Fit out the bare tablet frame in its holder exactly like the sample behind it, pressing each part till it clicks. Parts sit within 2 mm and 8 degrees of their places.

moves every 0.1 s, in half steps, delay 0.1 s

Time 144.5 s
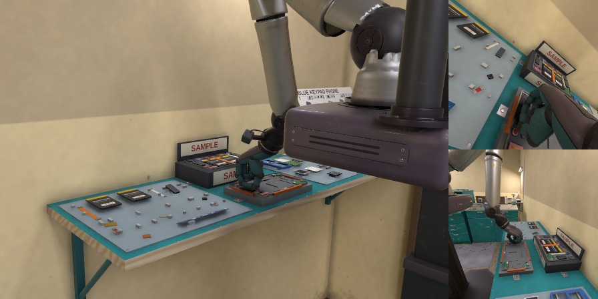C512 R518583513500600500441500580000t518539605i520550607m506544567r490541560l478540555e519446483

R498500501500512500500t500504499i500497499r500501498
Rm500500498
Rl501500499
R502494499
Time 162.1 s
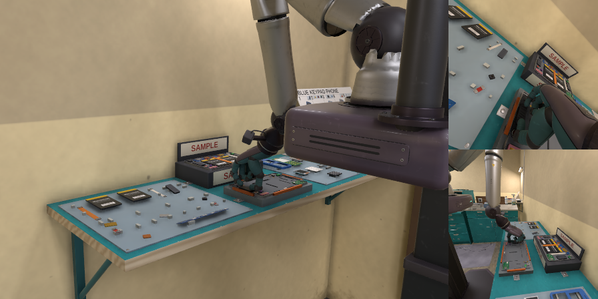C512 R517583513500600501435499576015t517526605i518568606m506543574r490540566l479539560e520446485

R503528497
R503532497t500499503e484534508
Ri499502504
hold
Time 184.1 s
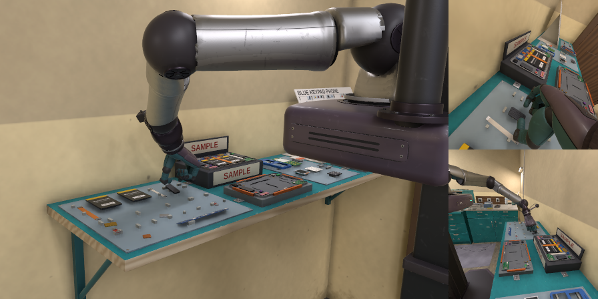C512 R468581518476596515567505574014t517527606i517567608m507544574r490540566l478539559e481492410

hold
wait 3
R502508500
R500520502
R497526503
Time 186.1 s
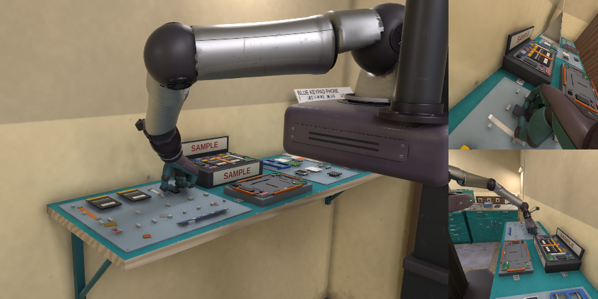C512 R467587519476596515567505574008t517529607i518562608m507544574r490540566l478539559e481497412

R502494500t501504499i501495498
R502488500m500500497r500500497
R502482500t500503499m500500497r500500497l500500498
R502478499m500500497l500500498
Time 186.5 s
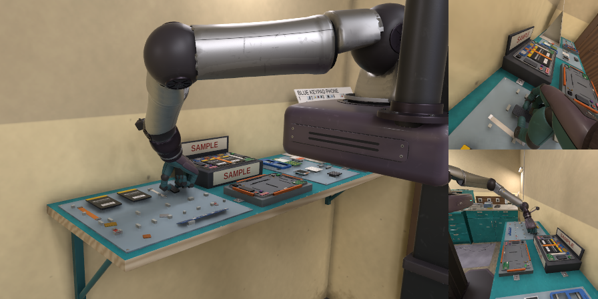C512 R467586519476596515567505574007t518530607i518561608m507544571r490540563l479540557e481496412

R502474499m500500497r500500497l500500498
R502472499m500500497l500501498e500490490
R502480500
Rm500500497r500501498l500501498
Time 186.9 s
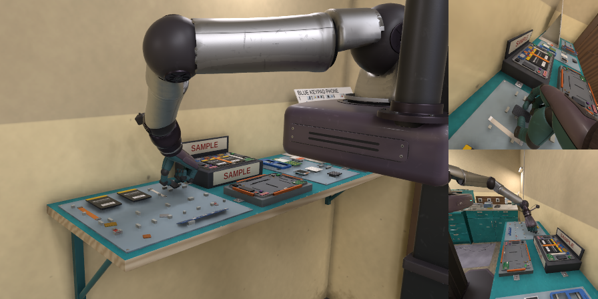C512 R467582519476596515567505574007t518530607i518561608m507544567r491540560l479540554e481494411

hold
hold
R519476505500500498500m500501499r499501499
R539458510499500498500
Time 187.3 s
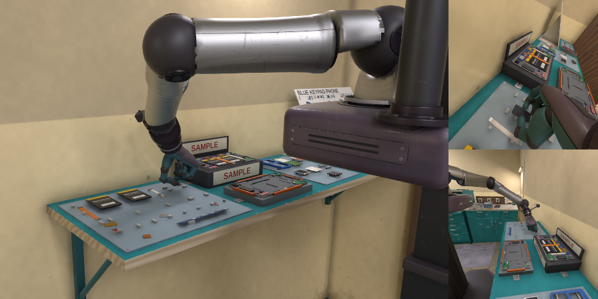C512 R467581519476596515567505574007t518530607i518561608m507544565r491541558l478541552e481493411

R573450520497500495500
R604458528494502492500
R633470537493504488500
R651480541493504488500e498448567
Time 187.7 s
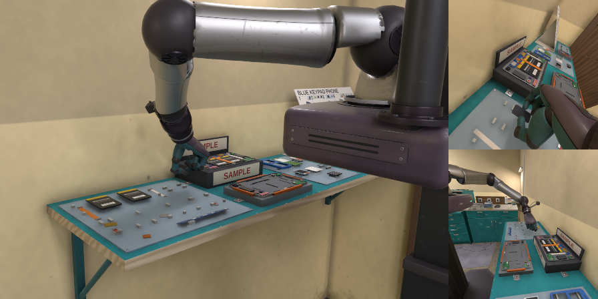C512 R479574522480597513568505573008t518530607i518561608m507545564r490541557l478541552e480483416

R660486544493504488500e501454581
R662492544491504487500
R662496544491504485500
R662498544491504485500t500504497i501496499r500501500
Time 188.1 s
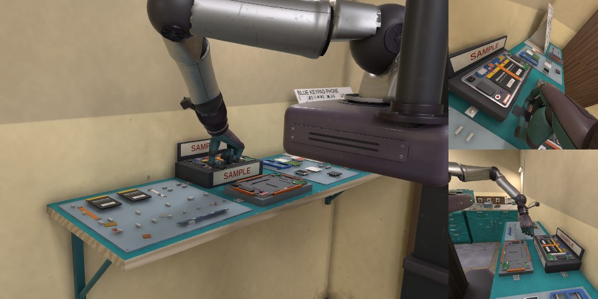C512 R506572530487599508570503572007t518531607i518560607m507545564r490541557l478541552e481474431

R664502545491504485500
R662506544491504487500
R649514541493504488500e544482624
R630522534494504490500e543496609
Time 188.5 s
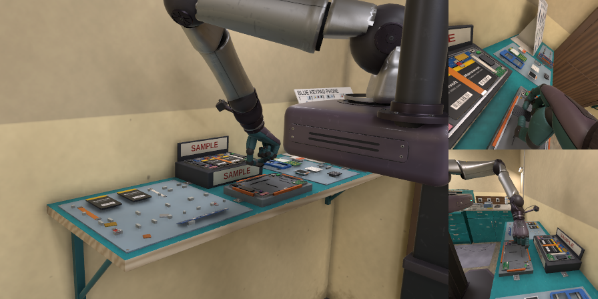C512 R533573537495600503571501570006t518531607i519560608m507545564r490542558l478541552e487468454

R597538524496502493500e538514590
R564546516
R535538509499500498500
hold
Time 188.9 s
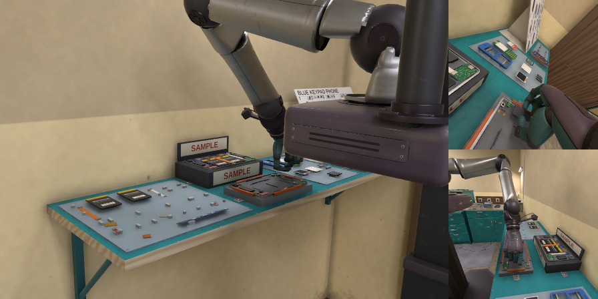C512 R549579541499600500572500569006t518531607i519560608m507545564r490542558l478541552e493470467

hold
hold
R502500499
hold
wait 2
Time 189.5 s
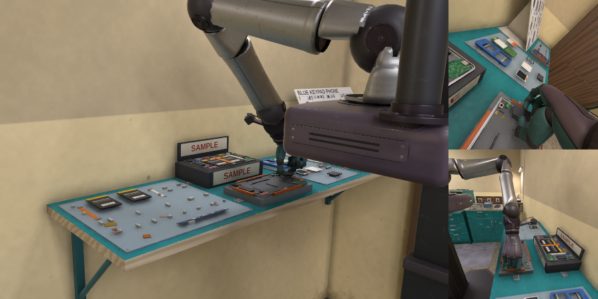C512 R550581542500600500572500569006t518531607i519560608m507545564r490542558l478541552e493471467

R503500497
hold
hold
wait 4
R500504500500510500500
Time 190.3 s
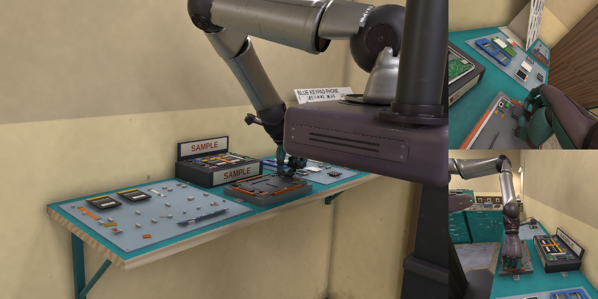C512 R550581541500600500572500569006t518531607i519560608m507545564r490542558l478541552e493470467

R498508500500518500500
R496512499500516500500
R499510498
hold
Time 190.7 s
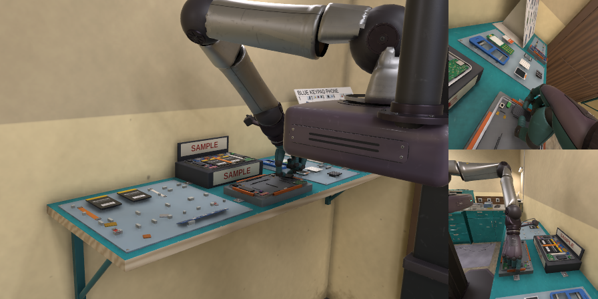C512 R550582541500600500578500563006t518531607i519560608m507545564r490542558l478541552e490478463

hold
hold
hold
Rt500502499i500498500
Rt499500500i500499500
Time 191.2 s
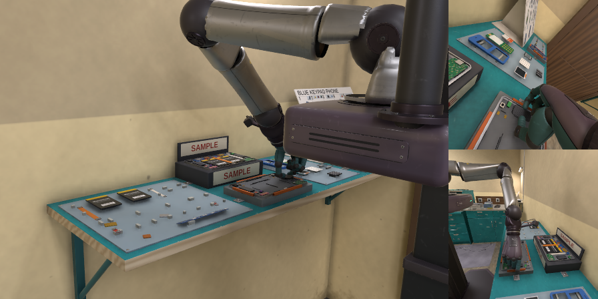C512 R550583541500600500578500563006t518531607i519560608m507545564r490542558l478541552e490478464

Rt500498500i500502500
Rt500495500i500504500
Ri500505500
Rt500498500
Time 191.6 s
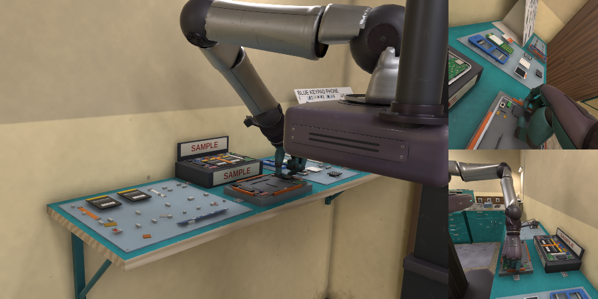C512 R550583541500600500578500563011t518528607i519563608m507545564r490542558l478541552e490478464

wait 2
R502498500i499501500
hold
R502494500
R502490499m500499504r500500502l500500502
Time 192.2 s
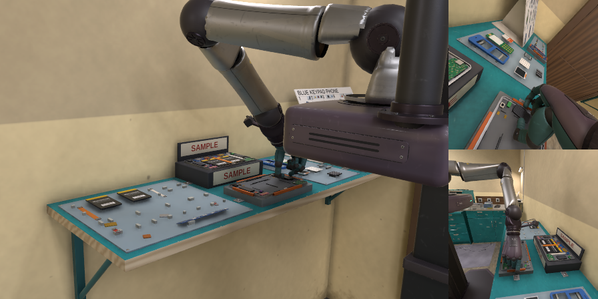C512 R550582541500600500578500563013t518527607i518566608m507545564r490542558l478541552e490478463

R502484499m500499507r500500504l500499503
R502476499t500501499m500499507r500499503
R502476500m500500506r500500502
Rr500500502l500500502
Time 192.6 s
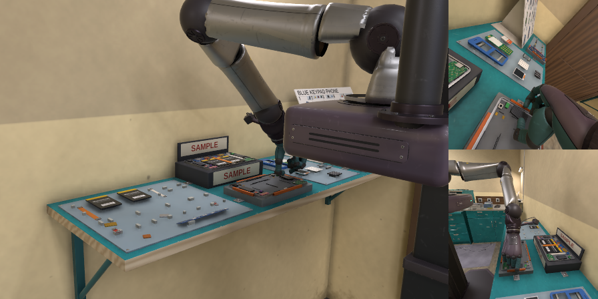C512 R550580541500600500578500563012t518527607i518566608m507543571r490541561l478540555e490477463

Rr500500502
Rr500500502
Rm500500501r500500502l501500502
Rr500500502
Rt499497500i499503500
R502496499500492500500r500499501l500500501
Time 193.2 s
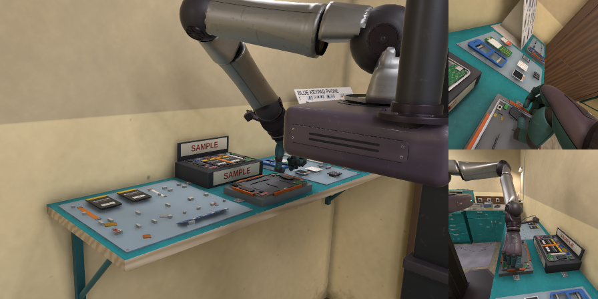C512 R550579541500600500578500563012t518528606i518566608m507543574r490542564l479540558e490475463

R502496499500482500500r500499501l500499501
R502498499500466500500
R507504498498450500500r500499501
R506502499498438500500e681342635
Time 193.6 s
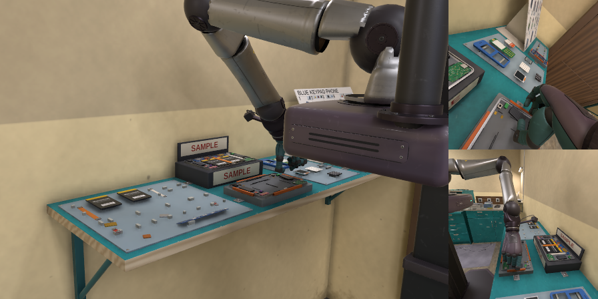C512 R550579541500600500569500572016t517525606i517569608m507544574r490541565l478539559e498462471

R503498505500432500500
R496496507503426503500
R492498506503422503500
R493500504503418503500
